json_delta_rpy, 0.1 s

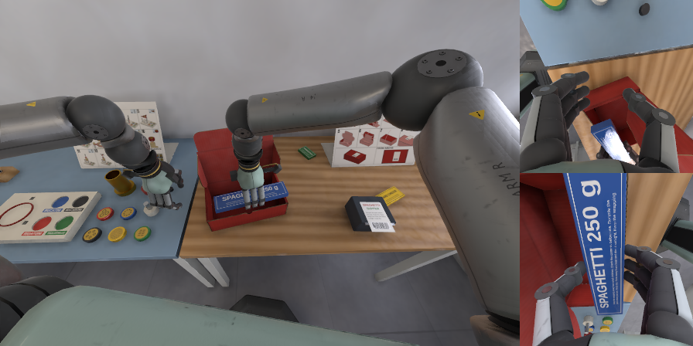R 468 90 133, 0 -1 -100, -92 -40 1, 53, tips 0 -38 145, 23 32 146, 0 32 147, -23 33 147. L 419 331 162, 18 0 -98, 98 -2 18, 50, tips 0 34 145, 23 -34 147, 0 -33 147, -23 -33 147. Base. Camera 133 14 631, 66 9 -75, 14 -99 0

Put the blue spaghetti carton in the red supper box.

{"right": {"position": {"x": 5.8, "y": 7.5, "z": -3.4}, "grip": 0.30}}
